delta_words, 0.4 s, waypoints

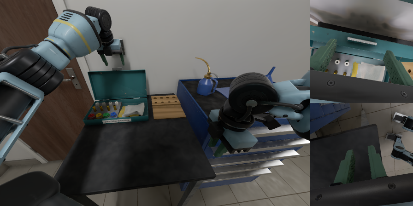R 197 316 187, 0 100 0, 10 0 -99, 24. L -228 156 612, -3 91 42, 100 -1 9, 83. Base. Head 20 36. Camera 421, 0 58 81, 100 0 0

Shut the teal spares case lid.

R right 0 L left 1 down 33 away 19 tipaway 0 B500500500
